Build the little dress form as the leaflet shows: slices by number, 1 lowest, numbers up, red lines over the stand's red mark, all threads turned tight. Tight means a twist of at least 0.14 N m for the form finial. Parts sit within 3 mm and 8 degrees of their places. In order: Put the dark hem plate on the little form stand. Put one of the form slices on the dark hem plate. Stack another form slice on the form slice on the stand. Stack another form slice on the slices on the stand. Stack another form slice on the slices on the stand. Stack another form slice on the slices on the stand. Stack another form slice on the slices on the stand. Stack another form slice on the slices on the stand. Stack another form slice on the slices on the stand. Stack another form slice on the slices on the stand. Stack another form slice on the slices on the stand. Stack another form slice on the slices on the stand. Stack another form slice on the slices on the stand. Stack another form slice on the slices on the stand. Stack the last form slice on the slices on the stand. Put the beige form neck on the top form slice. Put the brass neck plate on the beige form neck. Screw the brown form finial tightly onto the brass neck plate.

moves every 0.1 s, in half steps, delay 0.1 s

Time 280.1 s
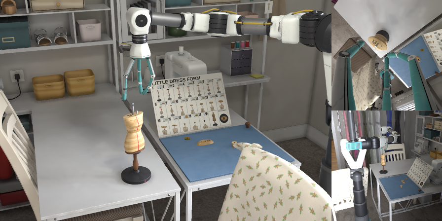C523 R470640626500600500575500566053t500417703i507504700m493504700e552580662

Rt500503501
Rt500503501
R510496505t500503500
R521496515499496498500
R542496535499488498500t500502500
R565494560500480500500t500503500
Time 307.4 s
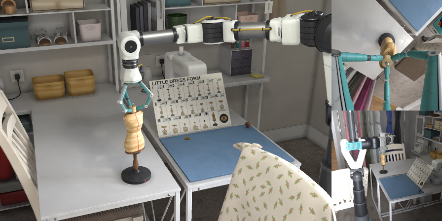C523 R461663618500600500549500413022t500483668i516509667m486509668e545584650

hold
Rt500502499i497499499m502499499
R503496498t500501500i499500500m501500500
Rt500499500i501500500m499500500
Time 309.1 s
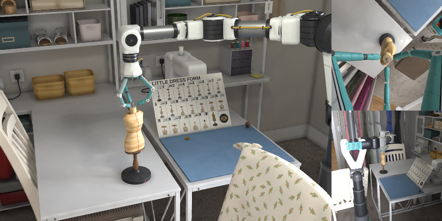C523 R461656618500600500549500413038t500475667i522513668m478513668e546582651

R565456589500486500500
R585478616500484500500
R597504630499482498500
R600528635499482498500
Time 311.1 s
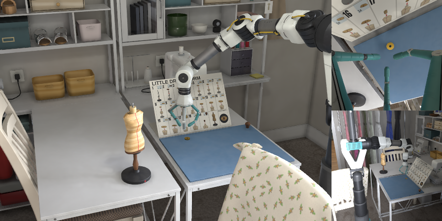C523 R517722698501600500584499445038t500475667i522513668m478513668e586589692

R518558517
R510530505
R506510498501498502500
R503500498
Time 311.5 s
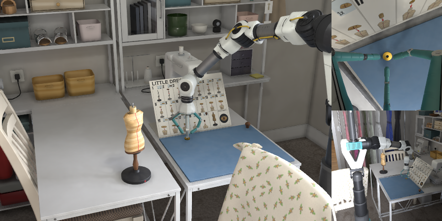C523 R520732702500600500586500448038t500475667i522513668m478513668e584596690

hold
hold
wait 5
R504512499
R506526501
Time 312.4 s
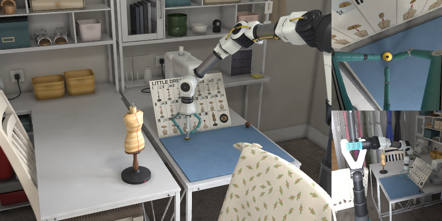C523 R520733702500600500586500449038t500475667i522513668m478513668e584596690

R507534500
R504528499
R503516498
hold
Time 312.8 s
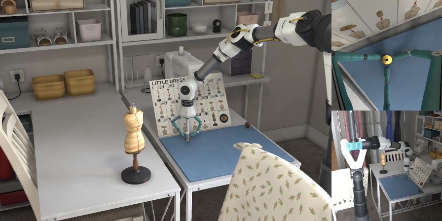C523 R520737702500600500586500449038t500475667i522513668m478513668e583600688

hold
hold
Rt500504501i496497500m504497500
hold
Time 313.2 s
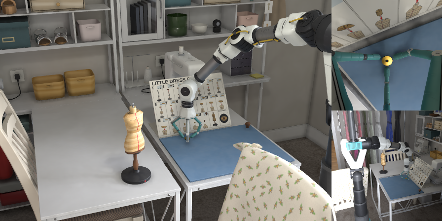C523 R520738702500600500586500449038t500475667i522513667m479513668e583601687

Rt500505500i496497500m504497500
R505498497t500505500i496497500m505497500
Rt500505500i496498500m505497500
Rt500505500i499500500m501500500
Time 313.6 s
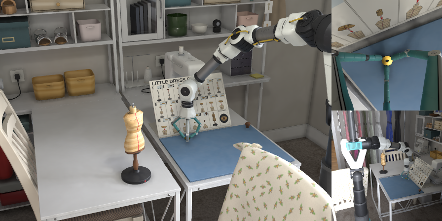C523 R520738702500600500586500449024t500481667i516509668m484509668e583601687

Rt500501500i499500500m502500499
Rt500502498i495498498m505498497
Rt500502498i494497497m507496497
Rm506497497
Rt500502499
hold
R503492498500502500500t500503499i494497498m506497497
R503482498i493497497m507496496
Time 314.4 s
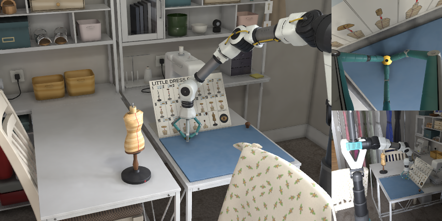C523 R520738702500600500586500449021t500484666i516509667m485508668e583601687

R503468498
R502454499i494497497
R497436488m507497497
R486410475
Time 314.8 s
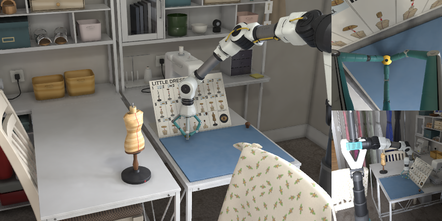C523 R520734702500600500586500448021t500484666i515508667m485508667e584598689

R473390451
R459372429
R448366412
R440360403
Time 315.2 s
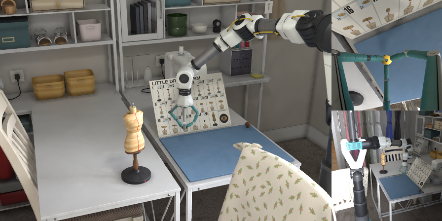C523 R515717694499600500586501448021t500483666i515508667m485508667e586589692

R438360402t500505498i493496497
R437360400t500504498i494497497m506497497
R437362400
R439362399
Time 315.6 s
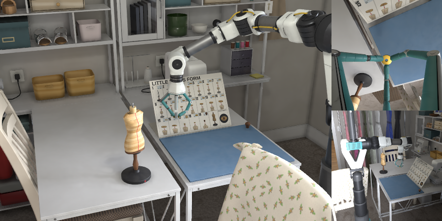C523 R505696679499600500585500448021t500484666i515508667m485508667e586584693

R437360400
R439360399e445488467
R437364396
R433370393
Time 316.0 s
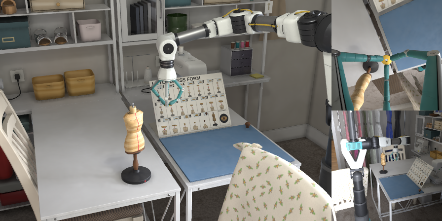C523 R496677665500600500586500448021t500484666i515508667m485508667e580582689

R428382385
R422396376
R417416365
R413436359
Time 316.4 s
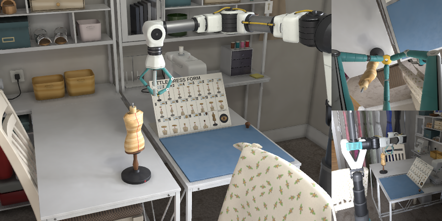C523 R484658647500600500586500448021t500484666i515508667m485508667e567580680

R413458359
R418476363
R430488381
R446496409
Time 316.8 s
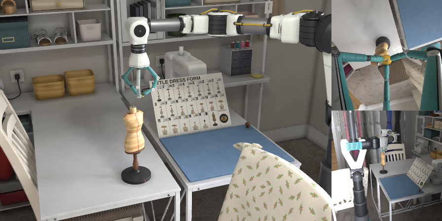C523 R468650623501600500585499448021t500483666i515508667m485508667e551579661

R466496441
hold
R497496488
Rt500505497i495496497m505497498
